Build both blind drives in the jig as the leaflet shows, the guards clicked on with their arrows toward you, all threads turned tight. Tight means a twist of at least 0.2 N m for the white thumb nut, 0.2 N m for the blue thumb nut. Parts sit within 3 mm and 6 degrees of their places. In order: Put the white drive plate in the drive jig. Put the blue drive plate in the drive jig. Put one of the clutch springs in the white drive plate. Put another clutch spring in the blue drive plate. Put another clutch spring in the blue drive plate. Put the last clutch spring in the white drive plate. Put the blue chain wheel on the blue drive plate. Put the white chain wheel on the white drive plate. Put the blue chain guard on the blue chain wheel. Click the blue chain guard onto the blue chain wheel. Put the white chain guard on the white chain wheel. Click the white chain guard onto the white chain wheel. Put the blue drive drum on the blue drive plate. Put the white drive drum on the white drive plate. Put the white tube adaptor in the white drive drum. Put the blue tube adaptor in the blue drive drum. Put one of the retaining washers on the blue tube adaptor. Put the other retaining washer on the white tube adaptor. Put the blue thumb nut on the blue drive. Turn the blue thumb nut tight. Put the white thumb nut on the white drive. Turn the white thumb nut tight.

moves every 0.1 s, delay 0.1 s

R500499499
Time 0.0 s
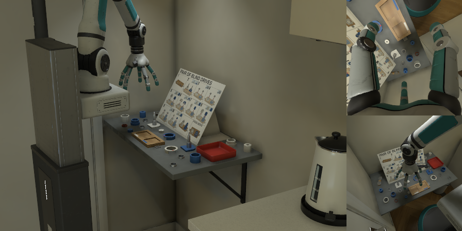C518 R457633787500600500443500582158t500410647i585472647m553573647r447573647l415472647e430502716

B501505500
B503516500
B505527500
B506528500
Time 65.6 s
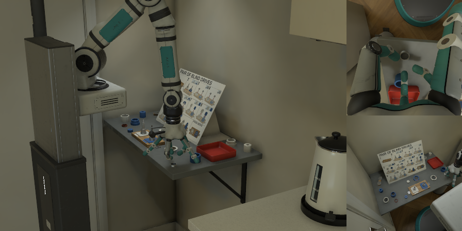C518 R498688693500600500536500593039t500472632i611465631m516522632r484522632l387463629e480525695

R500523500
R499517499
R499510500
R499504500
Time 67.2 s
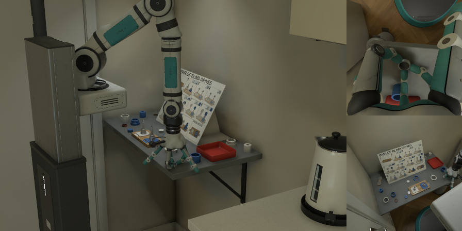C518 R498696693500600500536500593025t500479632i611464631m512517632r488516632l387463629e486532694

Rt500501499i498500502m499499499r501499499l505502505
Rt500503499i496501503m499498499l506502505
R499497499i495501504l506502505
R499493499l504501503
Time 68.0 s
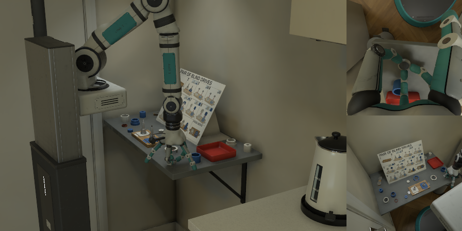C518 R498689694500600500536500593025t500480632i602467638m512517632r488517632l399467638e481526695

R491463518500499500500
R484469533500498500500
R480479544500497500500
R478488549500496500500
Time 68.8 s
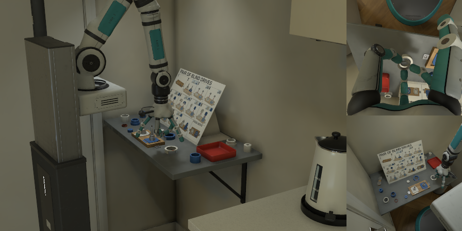C518 R483673728500600499528501596025t500480632i597469640m512517632r488516632l402468640e460511719

R477494551501497500500
R477494551501496501500
R477494551501496501500
R478494551501497500500
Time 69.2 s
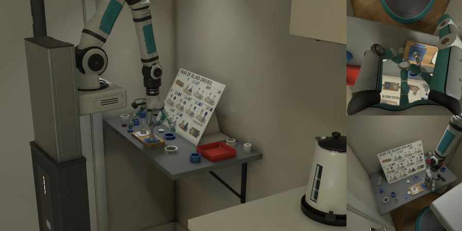C518 R474670749500600499523501597025t500480632i597469640m512517632r488516632l402468640e451510730

R478494551501497500500
R478495549501497501500
R480497543501497501500
R484500536501497501500
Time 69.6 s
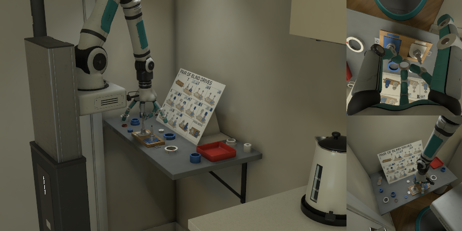C518 R464668770500600499519501598025t500480632i597469640m512517632r488516632l402468640e443511739

R490503523
R495504511
R498503504
R499502502
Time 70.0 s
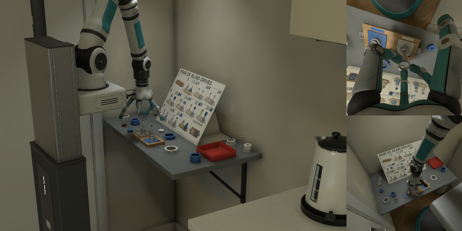C518 R462670777500600499517501598025t500480632i597469640m512517632r488516632l402468640e442513743

hold
hold
hold
hold
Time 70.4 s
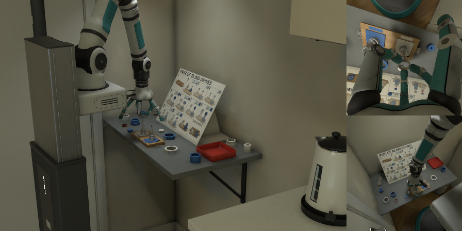C518 R462670778500600500517500598025t500480632i597469640m512517632r488516632l402468640e442513744

hold
hold
hold
hold
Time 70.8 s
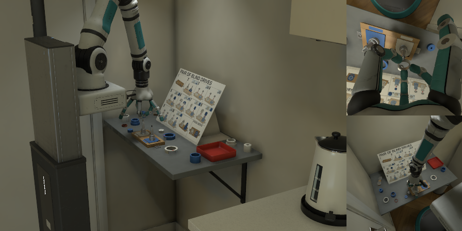C518 R462670778500600500517500598025t500480632i597469640m512517632r488516632l402468640e442513744

hold
R500499498
hold
R500499498
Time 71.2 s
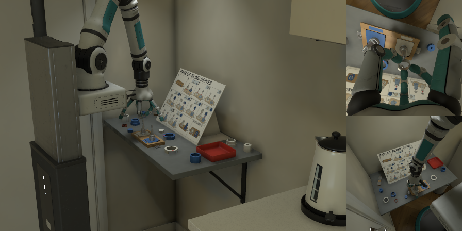C518 R462670777500600500517500598025t500480632i597469640m512517632r488516632l402468640e442513744

hold
hold
R501508498
R501518498
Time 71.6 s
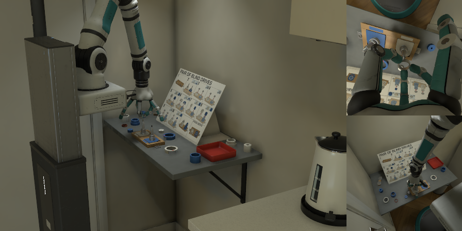C518 R462673777500600500517500598025t500480632i597469640m512517632r488516632l402468640e443514745

R501526499
R501528499
R500523499
R499515498
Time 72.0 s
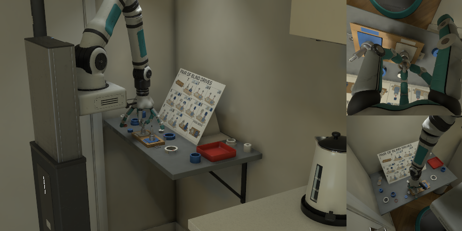C518 R462683777499600499517501598025t500480632i597469640m512517632r488516632l402468640e448522753

R499510499
R500509499
R500510499
R500510498
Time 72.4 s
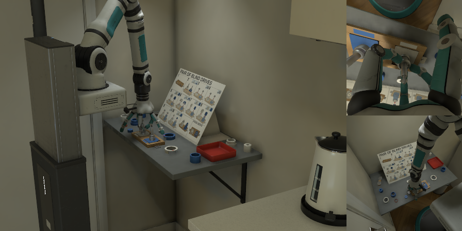C518 R462688777500600500517500598025t500480632i597469640m512517632r488516632l402468640e450526756

R500506499
R500501499
hold
hold
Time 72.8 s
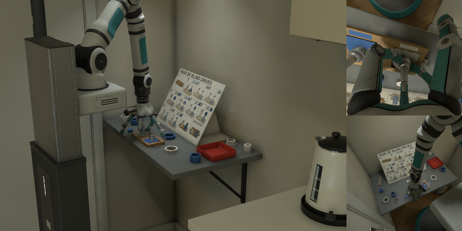C518 R462689777500600500517500598025t500479632i597469640m512517632r488516632l402468640e450527757

Rt500501499m499498499r501499500
Rm500499500
Rt500499500m500501500r500501500
Rm500501500
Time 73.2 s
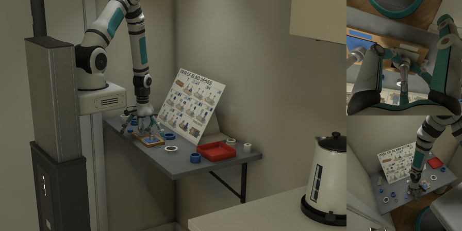C518 R462689777500600500517500598026t500479632i597469640m512517633r488517633l402468640e450527757

Rt500499500m501501500r499501500
Rt500499500m501501500r499501500
Rt500497500m502503500r498503500
Rt500494500i505498497m503505500r497505500l495498497
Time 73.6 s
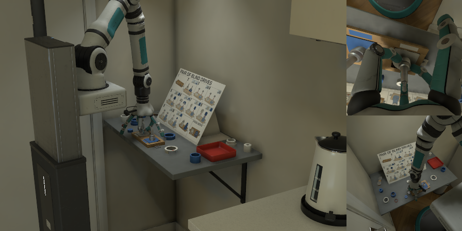C518 R462689777500600500517500598029t500477633i597469640m513518633r487518632l402468640e450527757

Rt500495500i509497494m503504500r497504500l491497494
Ri512496492l489496492
Ri510497493l491497493
Ri507498494r499501500l493498494
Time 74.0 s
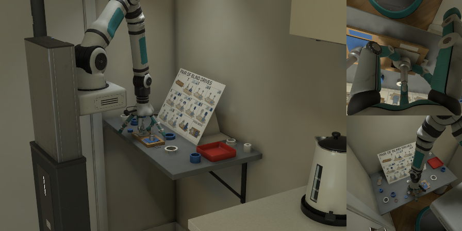C518 R462689777500600500517500598039t500472632i609465633m516522633r484522633l392465633e450527757

R500498499
R500493499i503499497l497499498
R500485499
R499469498
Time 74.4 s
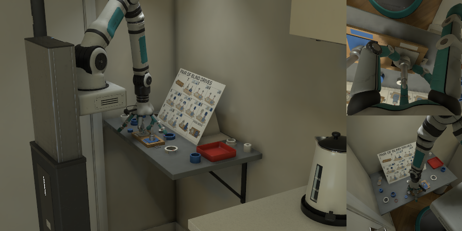C518 R462685777500600500517500598040t500472633i611464631m516522633r483523633l387464629e449525755

R499455500
R496453510500501500500
R493461519500503500500
R493477522500504500500
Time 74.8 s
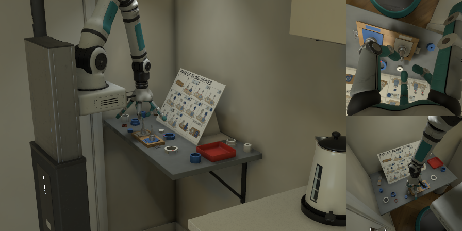C518 R461668782500600500519500598040t500472633i611464631m516522633r483523633l387464629e440513744

R494491518500503500500
R497498510
hold
hold
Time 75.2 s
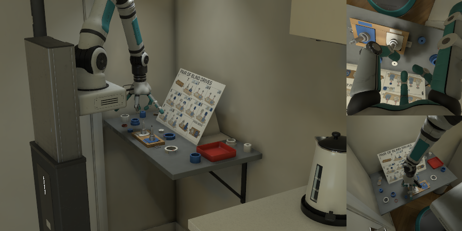C518 R459666787500600500522500598040t500472633i611464631m516522633r483523633l387464629e438513745

hold
hold
Rt500493506i498500501m505506506r496506506l504501503
R500499499t500475514i490503508m516522515r485521515l512504510
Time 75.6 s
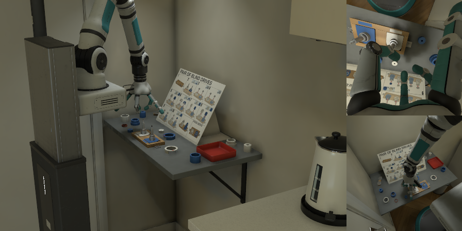C518 R459666787500600500522500598042t500471634i611464631m517523634r483523634l388464630e439513745

Rt500455516i480506513m526536516r474536516l521507514
Rt500450508i479507512m531543508r469543508l523507514
Rt500461500m523532500r476532500
Rr487518497
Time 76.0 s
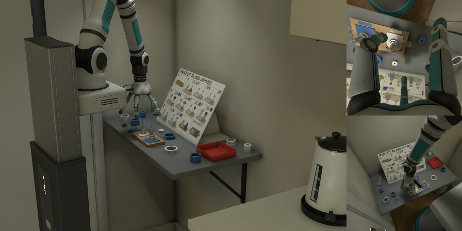C518 R459666787500600500522500598147t500419648i587472647m548566649r452566649l411471645e439513745

hold
Rl502501501
Rt500505500i498501500m500500499r501499499l503501500
R498501503500501500500t500511500i495502500m497496500r503496500l506502500
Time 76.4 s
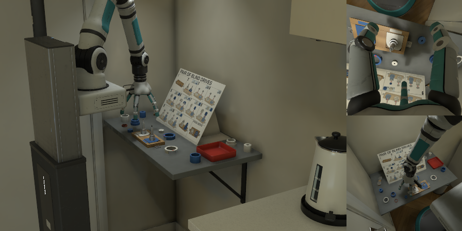C518 R459666787500600500522500598158t500413647i584473647m552572647r448571647l416472647e439513745

R497502507t500513500i492503500m495494500r505494500l508503500
R496503511500502500500t500510500i491503500m494492500r506492500l509503500
R496503513500502500500t500506500i490503500m494492500r506492500l510503500
R494505518500503500500t500504500i490503500m494491500r506491500l510503500
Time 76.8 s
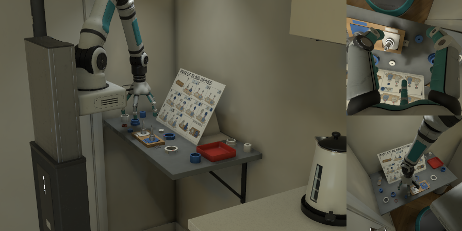C518 R458668793500600500525500597135t500426647i573476647m545562647r455562647l427476647e438515748

R492507523500504500500t500504500i490503500m494491500r506491500l510503500
R491508526501504500500t500504500i490503500m494491500r506491500l511504500
R491508527501504500500t500505500i490503500m494492500r506491500l511504500
R491508528501505500500t500506500i490503500m494491500r506491500l511504500
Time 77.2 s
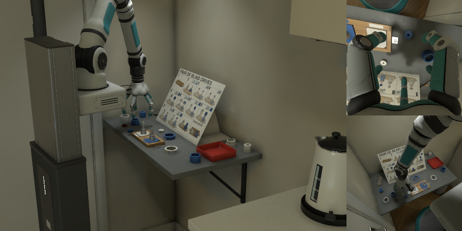C518 R454672804500600500531500595115t500431647i561480647m538552647r462552647l440480647e437520755

R491508528500505500500t500507500i489503500m494491500r507491500l511503500
R491508526500504500500t500508500i489504500m493491500r507491500l511503500
R491508524501504500500t500508500i489504500m493491500r507491500l511504500
R492509522501504500500t500509500i489504500m493491500r507491500l511504500
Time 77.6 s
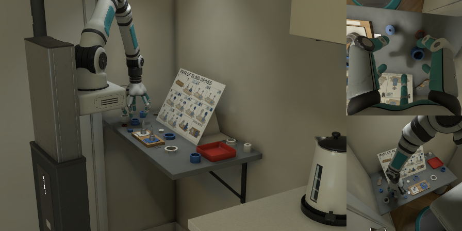C518 R450676816500600500537500593092t500441647i549484647m530542647r470541647l452484647e435526763

R493509520501503500500t500508500i489504500m493491500r507490500l511504500
R495507515500502500500t500509500i489504500m493490500r507490500l512504500
R497506510t500510500i493502500m496495500r504495500l505502500
R498505505501501500500t500511500i494502500m496495500r504495500l505502500
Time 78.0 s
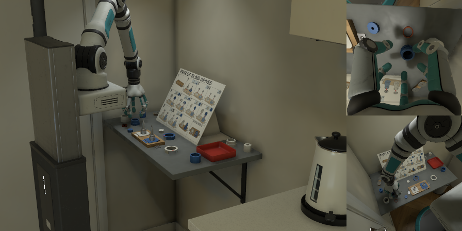C518 R448679822500600499540501592071t500450647i539488647m524533647r477532647l463488647e434531768

R498503503t500512500i496501500m497496500l503501500
R499502501t500502499i497501499m498497499r502497499l503501499
R499501501t500508497i486504495m491488495r508488495l514504495
Rt500502500i499500500m500499500r500499500l501500500
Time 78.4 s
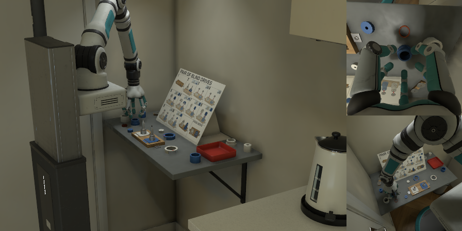C518 R448681824500600500540500592057t500459646i533489646m520528646r480528646l467490646e434533769

Rt500503501
R500499498t500502501m504505502
Rt500506498i492503497m495493497r505493497l508503497
Rt500502500i501500500m501501500r500501500l499500500
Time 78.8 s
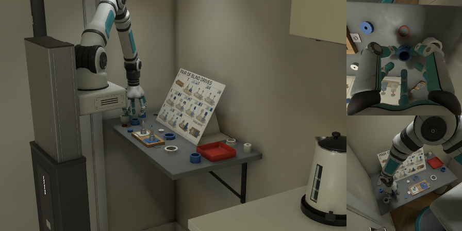C518 R448681824500600500540500592053t500464646i532489646m520527646r480527646l468490646e434533769

Rr499502500
hold
Rl497499501
R500500499
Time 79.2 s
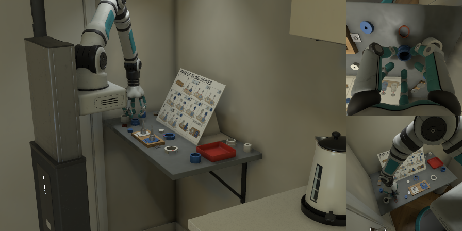C518 R448681824500600500540500592055t500464646i534489646m521528646r479528646l467489646e434533769

R500505499500501500500
R500510499
R499514499
R499515499
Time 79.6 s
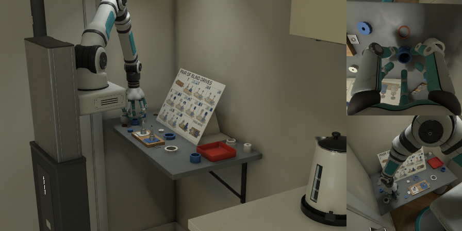C518 R448685824500600500541500591055t500464646i534489646m521529647r479529646l466489647e435535771

R500513499
R500508499
R500504498
hold
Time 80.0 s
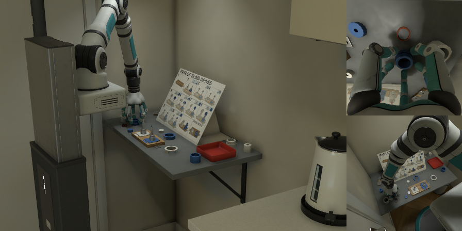C518 R448689824500600500541500591055t500464646i534489646m521529647r479529646l466489647e435539773

hold
hold
Rt500503500i497501500m498498500r502498500l503501500
Rt500505500i496501500m497496500r503497500l505501500
